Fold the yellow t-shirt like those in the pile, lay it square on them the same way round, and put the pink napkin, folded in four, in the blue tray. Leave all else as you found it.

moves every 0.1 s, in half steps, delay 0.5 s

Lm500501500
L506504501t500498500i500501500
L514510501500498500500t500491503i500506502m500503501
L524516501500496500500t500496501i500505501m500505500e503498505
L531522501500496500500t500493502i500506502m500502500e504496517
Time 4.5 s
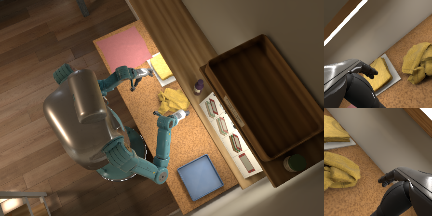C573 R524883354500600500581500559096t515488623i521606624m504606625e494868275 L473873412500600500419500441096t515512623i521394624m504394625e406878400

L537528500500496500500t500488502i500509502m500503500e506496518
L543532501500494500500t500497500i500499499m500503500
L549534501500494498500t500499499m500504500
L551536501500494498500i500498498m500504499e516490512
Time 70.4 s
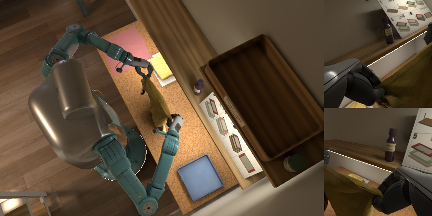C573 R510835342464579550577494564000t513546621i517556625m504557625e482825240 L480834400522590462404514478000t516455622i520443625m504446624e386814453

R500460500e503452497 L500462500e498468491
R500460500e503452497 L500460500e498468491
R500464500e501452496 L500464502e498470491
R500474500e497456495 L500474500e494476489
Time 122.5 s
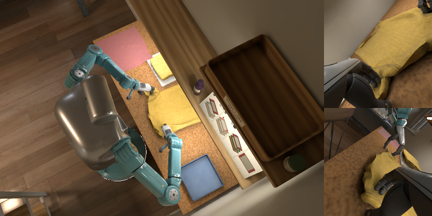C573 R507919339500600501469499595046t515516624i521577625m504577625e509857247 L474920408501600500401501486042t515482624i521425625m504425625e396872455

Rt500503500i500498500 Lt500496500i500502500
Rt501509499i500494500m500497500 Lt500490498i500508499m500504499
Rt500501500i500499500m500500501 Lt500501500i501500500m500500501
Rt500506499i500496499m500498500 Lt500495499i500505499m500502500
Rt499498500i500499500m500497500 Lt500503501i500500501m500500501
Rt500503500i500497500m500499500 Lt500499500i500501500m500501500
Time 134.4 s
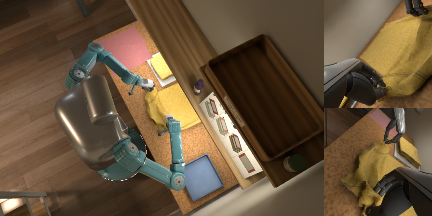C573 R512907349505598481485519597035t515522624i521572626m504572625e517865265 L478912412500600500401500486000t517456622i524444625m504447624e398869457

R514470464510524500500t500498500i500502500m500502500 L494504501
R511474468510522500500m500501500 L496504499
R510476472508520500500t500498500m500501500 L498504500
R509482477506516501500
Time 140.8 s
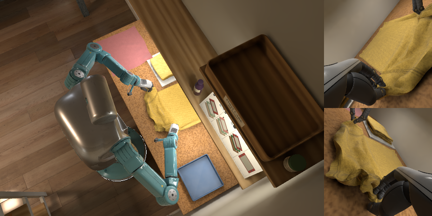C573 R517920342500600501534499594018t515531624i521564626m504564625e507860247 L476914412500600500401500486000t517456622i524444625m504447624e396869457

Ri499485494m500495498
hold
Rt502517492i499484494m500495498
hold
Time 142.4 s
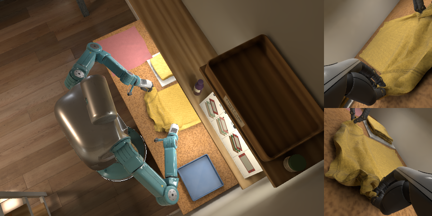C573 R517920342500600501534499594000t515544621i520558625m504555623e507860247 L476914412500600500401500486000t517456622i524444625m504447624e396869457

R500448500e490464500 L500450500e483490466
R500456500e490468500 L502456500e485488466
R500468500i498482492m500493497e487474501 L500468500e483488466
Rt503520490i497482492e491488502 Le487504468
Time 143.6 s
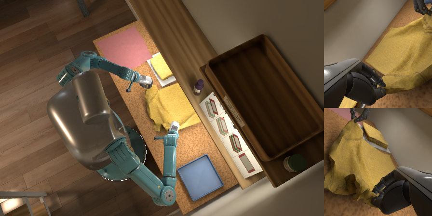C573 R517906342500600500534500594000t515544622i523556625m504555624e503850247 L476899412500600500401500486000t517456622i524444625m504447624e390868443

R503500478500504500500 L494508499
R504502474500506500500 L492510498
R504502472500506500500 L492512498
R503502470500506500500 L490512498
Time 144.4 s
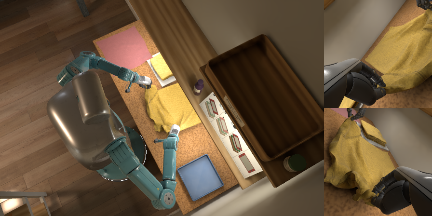C573 R518906336500600500538500592000t515544622i523556625m504555624e502845243 L474901412500600500401500486000t517456622i524444625m504447624e388869443

R501502476500506500500 L492510498
R502502482 L494508499500500500500
R503502486500502500500 L496506499
R502500492
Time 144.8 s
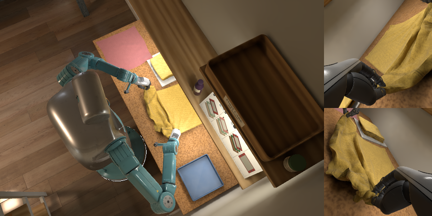C573 R519906330500600500542500591000t515544622i523556625m504555624e501839239 L472904411500600500401500486000t517456622i524444625m504447624e385869443

hold
hold
hold
hold
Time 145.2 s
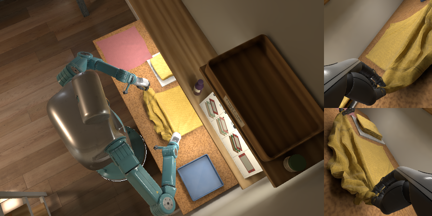C573 R519907325500600500545500589000t515544622i523556625m504555624e501832236 L471905411500600500401500486000t517456622i524444625m504447624e383869442

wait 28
R504496501500502500500 L503496503
R509490504500504500500 L507490504
R514482509500504500500 L511482507500498500500
R516478510500506500500 L513478507
R520474513500506500500 L517474508500496500500
R522470513500506500500 L518474510500496500500
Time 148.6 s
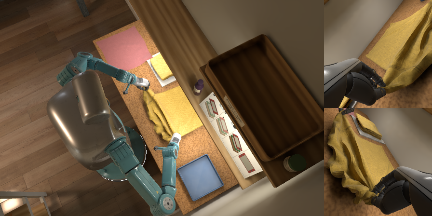C573 R519907325500600500545500589000t515544622i523556625m504555624e501831236 L471906411500600500401500486000t517456622i524444625m504447624e383869442

R524468513500508500500 L520470511500496500500
R523468515500508498500 L520468511500496500500
R525466516500508498500 L522468511500496500500
R525466516500508500500 L520470511500496500500
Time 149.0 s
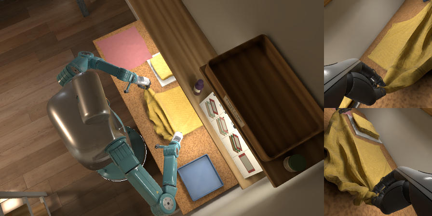C573 R522903326500600500548500588000t515545622i523556625m504555624e502831237 L473902412500600500401500485000t517456622i524444625m504447624e385869443

R525468516500508500500 L520470511500496500500
R524470513500508500500 L518472510500496500500
R520472511500506500500 L516474510
R518476512500506500500 L515476507500498500500
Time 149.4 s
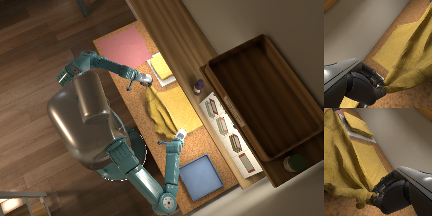C573 R527897329500600500553500585000t515544622i523556625m504555624e503833238 L477896414500600500402500482000t517456622i524444625m504447624e391868444

R514480509 L513482505500498500500
R511486507500504500500 L509486504
R505492503 L505492503500498500500
hold
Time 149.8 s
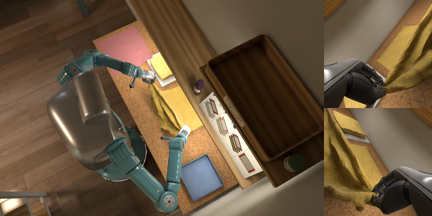C573 R532890332500600500557500582000t515545622i523556625m504555624e505836241 L481890416500600500402500480000t517456622i524444625m504447624e396866444

R500500500
hold
hold
hold
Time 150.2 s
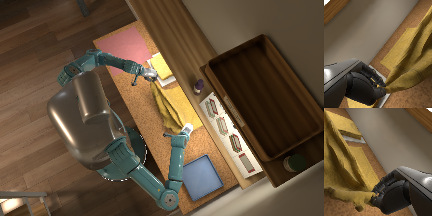C573 R535886334500600500560500580000t515545622i523556625m504555624e506838243 L484886418500600500402500478000t517456622i524444625m504447624e400864445

hold
hold
hold
R506508501 L504508501
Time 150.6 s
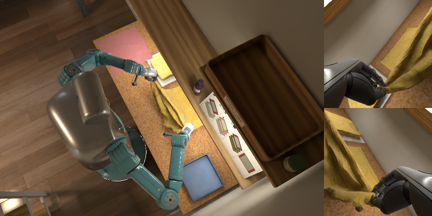C573 R535886335500600500561500580000t515545622i523556625m504555624e506838243 L484886418500600500403500478000t517456622i524444625m504447624e400864445

R510516500 L510516500
R514524501 L516524500
R518528502 L518530500
R520530502 L518532500
R520532502 L520532500
R522534503 L520532500
R524536503500502500500 L520532500500498500500
R526536504 L522534503500496500500
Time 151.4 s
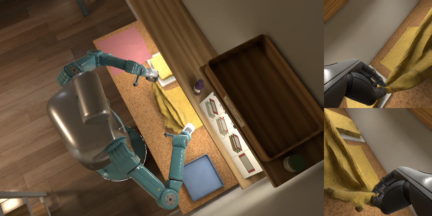C573 R537889335500600500561500580000t515545622i523556625m504555624e506840244 L486889418500600500403500478000t517456622i524444625m504447624e401865444

R525538506500504498500 L522534501500496500500
R526540504500506498500 L522536501500496500500
R526540504500506500500 L522536501500496500500
R526538504500506500500 L522534501500494498500
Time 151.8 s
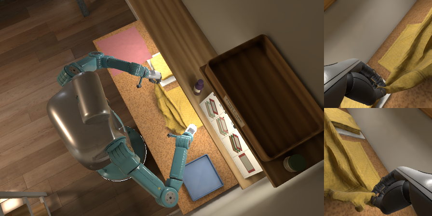C573 R541895335500600500560500580000t515545622i523556625m504555624e506844246 L490895418500600499402500478000t517456622i524444625m504447624e402867441

R525538506 L522532501500494498500
R523534505500504500500 L520530500500496500500
R521530505500504500500 L518526502500496500500
R518524502500504500500 L514520501
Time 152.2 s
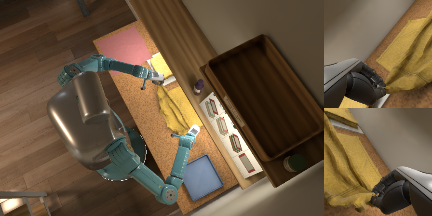C573 R547904336500600500563500578000t515545622i523556625m504555624e505849249 L495903418500600499403499475000t517456622i524444625m504447624e405869438

R512518503t504520491 L510516502500496500500
R506510501500502498500t503514494i497487495m501495498 L506510501t500485494i496514495m500503499
Rt501501500i498496498m500499500 L502504500t499498499i497505498m500498500
Rt501492502i498501500m500503501 Lt498507502i498499500m500495502
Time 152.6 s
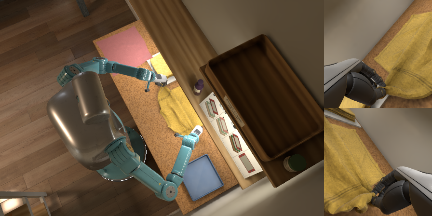C573 R552912337500600500565500576000t515545622i523556625m504555624e505854254 L500910418500600499404500472000t517456622i524444625m504447624e407871435

Rt501491503i499502500m500503501 Lt499509502i499498500
Rt501491503 Lt500509502i499498500m500496501
Rt501492501i500504500m500503500 Lt500506501i499497500m500497500
Rt500495500i500504500m500504500 Lt500505500i500496500m500496500
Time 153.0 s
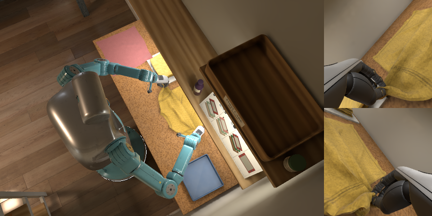C573 R555915338500600500567500574000t515545622i523556625m504555624e505857256 L502913419500600499405499469000t517456622i524444625m504447624e409872433

Rt500498499 Lt500503500
hold
Rt500498500i500502500m500503500 Lt500502500i500498500m500498500
Rt500496500i500504500m500504500 Lt500504500i500496500m500496500
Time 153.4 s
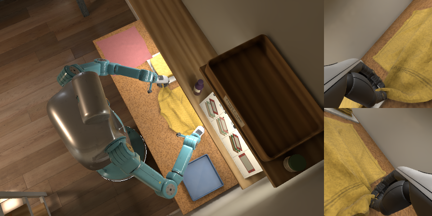C573 R555916338501600500567500574007t515536625i521558625m504558625e505857256 L502913419500600499405500469006t515464624i521442625m504442625e409872433

Rm500503500 Lt500503500
Rt500498500
Rt500497500i500502500m500502500 Lt500502500i500498500m500498500
Rt500496500i500504500m500504500 Lt500504500i500496500m500496500
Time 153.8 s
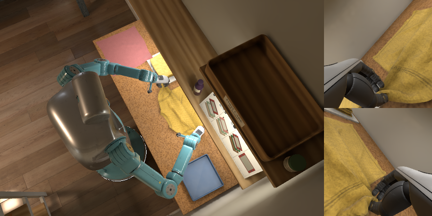C573 R555916338501600500567500574015t515532624i521562625m504562625e505857256 L502913419500600499405500469015t515468625i521439625m504438625e409872433

hold
hold
hold
hold
R500498500t500498500i500501500m500502500 L500498500t501502500i500498500m500499500
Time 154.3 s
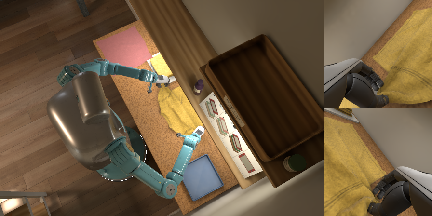C573 R555916338501600500567500574022t515528624i521566625m504565625e505857256 L502913419500600499405500469022t515471625i521435625m504434625e409872433

R498490498 L496490499
R497482493t500497500i500503500m500503500 L492480498t500502500m500498500
R496472491 L489472495t500502500i500498500m500498500
R494464490t500497500i500503500m500502500 L489464495t500502500m500498500
R494460489m500502500 L484460497t500503500i500497500m500497500
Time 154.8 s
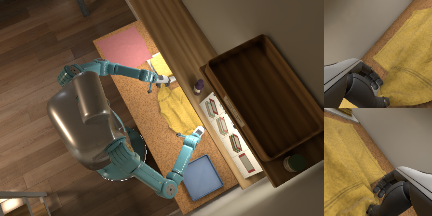C573 R555916338500600500567500574029t515525624i521569625m504569625e505857256 L502913419500600499405500469029t515475625i521431625m504431625e409872433

R491458486t500497500i500502500m500502500 L482458496i500498500m500498500e496488518
R489458487i500502500m500502500 L483460494t500503500i500497500m500497500
R488462489m500502500 L481462494
R482468488 L479466493500502500500t500502500
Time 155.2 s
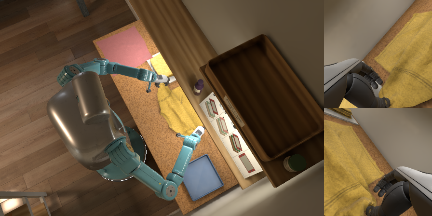C573 R554911336501600500567500574035t515522624i521572625m504572625e505855254 L500909418500600500405500469033t515477625i521429625m504429625e408871434

R472470486500498502500t501499500i500501500 L475470492m500499500
R464470486500496502500 L471472492500504500500
R458472485500494500500 L467472491500506500500t500501500
R456472484500494500500t500499500 L467472491500506500500
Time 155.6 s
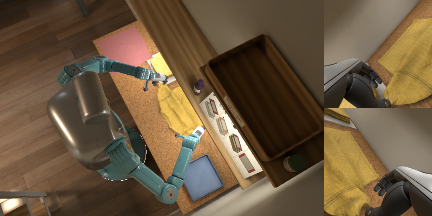C573 R552902334501600500567499574040t515519624i521574625m504574625e506849250 L497900417500600499405500469039t515480625i521426625m504426625e408869437

R456474484500494500500m500501500 L468474489500506502500i500499500
R458476485500494500500 L470476489500506502500
R462478487500494502500 L474478490500506500500
R468482489500494502500 L477482493500504500500
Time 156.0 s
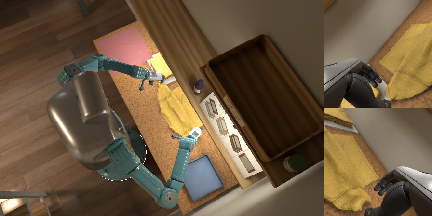C573 R546896331500600500566500575042t515519624i521575625m504575625e505843245 L491893415501600500404500471042t515481625i521425625m504425625e405868439

R475486492 L482488496500504500500
R487494495 L490494498
L497498497
hold
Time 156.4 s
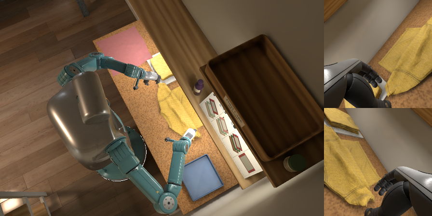C573 R537890327501600500562499578043t515518624i521575625m504576625e504832239 L485888413500600500403500476042t515482625i521424625m504424625e402868441

hold
R499510506 L508510490
R497520514t500501500m500499500 L517522479i500501500
R498530520500502500500t500501500 L525534469
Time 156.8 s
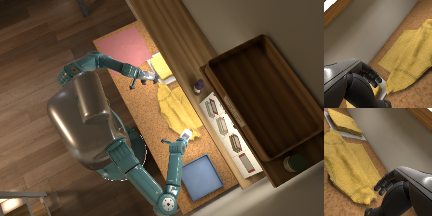C573 R533888326500600500561500580043t515518624i521575625m504576625e504824237 L481886412501600500402501478043t515482625i521424625m504424625e400867442

R497536524500504500500 L529540461t500499500m500501500
R496540528500504500500i500499500 L533546454
R493544529500504500500i499500500 L537550453
R493546529i500499500m500499500 L537554455500500500500i500501500
R493546529500502498500i500501500m500499500 L532552458t500499500e524512466
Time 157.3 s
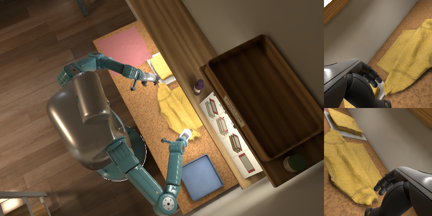C573 R532890327500600500561500580043t515518624i521575625m504576625e504828237 L483888410500600500402500478042t515482624i521424625m504424625e402868440

R495544523500504498500t500504500i500498500m500499500 L526548465
R497542516t499500500i500501500 L520544474
R498538508t500504500i500497500m500499500 L509540486
R500534502t500499500i500499500 L503534497
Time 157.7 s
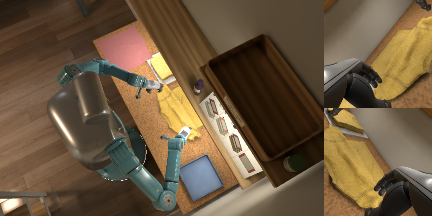C573 R531898333500600500563500578041t515519624i521575625m504575625e503843242 L490897401500600500402500478041t515481625i521425625m504425625e407872433

R500532500i500499500 L500532500
R500530500i500501500 L500532500
R500528500m500501500 L500530500
R500528500 L500526500
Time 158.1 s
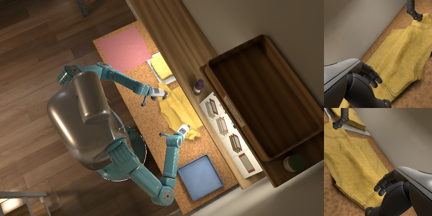C573 R530908338500600500564500576039t515521624i521574625m504574625e500853248 L496908394500600500402500478040t515481625i521426625m504425625e411875426

R500522500 L500522500
R500516500 L500516500
R500510500 L500508500
hold
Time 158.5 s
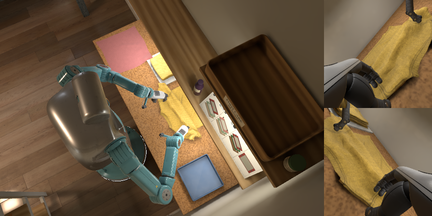C573 R530915338500600500564500577038t515520624i521573625m504574625e499857249 L496915393500600500402500478040t515480625i521426625m504425625e409877425

hold
Rt500502500i500498500m500498500 Lt500498500i500502500m500503500
Rt500503500m500499500 Lt500497500m500501500
Rt501510498i500494499m500497499 Lt501491498i499506499m500503499
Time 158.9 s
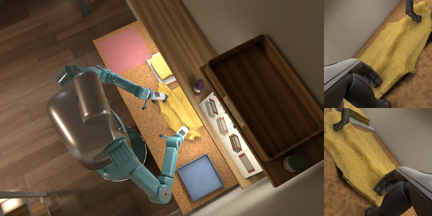C573 R530919338500600500564500576040t515520624i521574625m504574625e497859249 L496920393500600500402500478040t515480625i521426625m504425625e408878424

Rt500499500i500500501m501500500 Lt500499500i500501500m500501500
Rt500506499i500496499m500497499 Lt500494499i500505499m500503499
Rt499497501i500500501m500499500 Lt499502501i500500501m500501501
R500500500t500500501i500498499m499500500 Lt500498500i500501500m500501500
Rt501509498i500492499m500497500 Lt501490498i500507499m500504499
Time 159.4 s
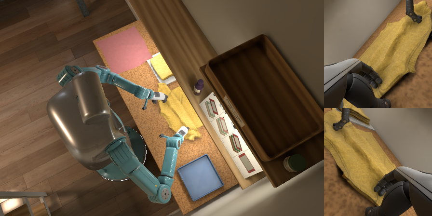C573 R530920338501600500564499576036t515522624i521573625m504573625e497859250 L496920393500600500402500478037t515479625i521427625m504427625e408878424

Rt500501500i500499500m500497501 Lt500501500i500501500m500501500
Rt500506499i500496500m500498500 Lt500494499i500505499m500503499
Rt499497502i500501501m500500501 Lt499503501i500500501m500501501
Rt500497501i500501500 Lt500500501m500500501
Rt500504499i500496499m500497499 Lt501492498i500505499m500503499
Rt500501500i500499500m500498500 Lt502482495i499512497m500507498
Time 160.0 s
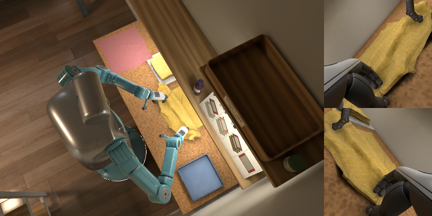C573 R530920338500600500564500576029t515526624i521568625m504571625e497859250 L496920393500600500402500478028t515473624i521431625m504429625e408878424

Rt500503499 Lt502481494i499513496m500508498
Rt501509498i500496499m500497499 Lt501482493i499512496m500507498
Rt502521493i499488496m500493497 Lt500490496m500505499
Rt502525491i499484495m500491497 Lt500493498i500506498m500502500
Li500507498m500502500
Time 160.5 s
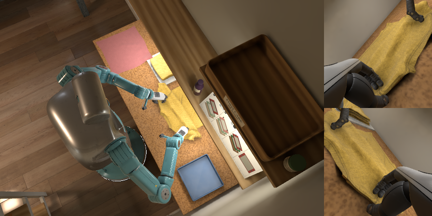C573 R530920338501600500564499576025t515528624i521566625m504569625e497859250 L496920393500600500402500478022t515470624i521435625m504431625e408878424

Rt501514494i500489496m500495499 Lt501490497i500509497m500502500
Rt502514494i500488496m500496500 Lt501488495i500511496m500504499
Rt502515493i500487495 Lt501484493i500514495m500505499
Rt502515493i499486495m501497499 Lt501483492i500515494
